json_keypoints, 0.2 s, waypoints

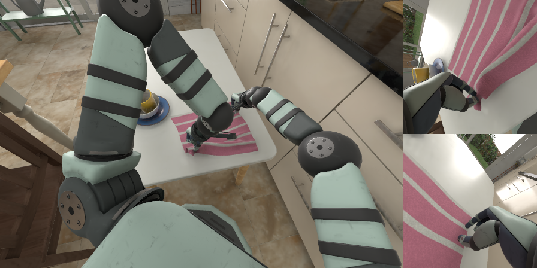R 605 177 579, 3 3 -100, 71 70 4, 10, tips 13 23 104, 13 55 106, 6 36 63, -8 34 56. L 332 209 602, -40 -5 -92, -59 -75 30, 0, tips 12 -34 104, 16 -44 105, 5 -38 53, -8 -36 47. Camera 114 40 1127, 46 29 -84, 54 -84 0
{"right": {"points": [601.3, 173.5, 698.7, 594.4, 166.9, 578.2, 615.7, 187.8, 579.5], "thumb": [12.5, 23.5, 104.1], "index": [12.5, 55.4, 105.6], "middle": [5.7, 36.5, 62.6], "ring": [-8.2, 34.1, 55.7]}, "left": {"points": [379.9, 215.6, 712.4, 326.5, 201.8, 605.4, 338.4, 216.8, 599.4], "thumb": [11.8, -33.6, 103.7], "index": [15.9, -44.3, 105.1], "middle": [5.3, -37.8, 52.9], "ring": [-8.2, -36.4, 46.9]}}

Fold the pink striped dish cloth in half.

{"right": {"points": [578.2, 99.1, 720.6, 568.7, 90.6, 599.9, 595.9, 115.2, 601.6], "thumb": [12.5, 19.7, 104.1], "index": [12.5, 57.8, 105.6], "middle": [5.7, 36.4, 62.1], "ring": [-8.2, 34.1, 55.4]}, "left": {"points": [379.9, 215.5, 712.9, 326.1, 201.9, 606.0, 338.1, 217.0, 599.9], "thumb": [14.6, -46.1, 98.6], "index": [16.0, -30.7, 98.9], "middle": [5.3, -37.8, 52.8], "ring": [-8.1, -35.6, 47.5]}}
